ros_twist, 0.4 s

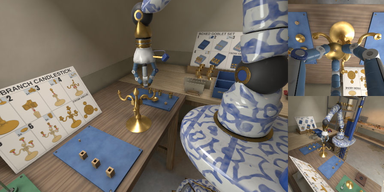R 425 42 1030, 1 -2 -100, 33 94 -1, 30, tips 0 -22 146, 19 11 146, -22 12 146. Base. Camera 65 452 1274, 58 -64 -50, -76 -65 -5

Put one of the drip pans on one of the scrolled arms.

twist: {linear: {x: -0.018, y: 0.204, z: -0.028}, angular: {x: 0.00, y: 0.00, z: 0.00}}
gripper: {position: 0.016}
thumb: {thumb_x: 0.000, thumb_y: 0.000, thumb_z: 0.000}
index: {index_x: 0.000, index_y: 0.000, index_z: 0.001}
middle: {middle_x: 0.001, middle_y: 0.000, middle_z: 0.002}
cmd_vel: {linear: {x: 0.000, y: 0.000}, angular: {z: 0.000}}
